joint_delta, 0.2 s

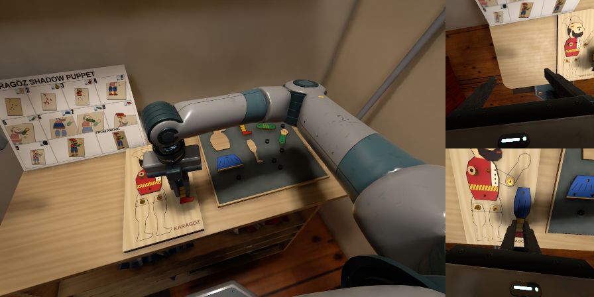R joints 76 16 -84 118 78 -98 105, 450 10 73, 0 0 -100, -8 -100 0, 18. L joints 104 64 -83 107 -78 107 -135, 529 410 295, 0 0 -100, 0 -100 0, 128. Torso joints 630. Base. Head -16 49. Camera 131 -20 602, 63 -18 -75, -28 -96 0

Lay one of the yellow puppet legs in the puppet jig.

R495408493466491492557482 B500500500
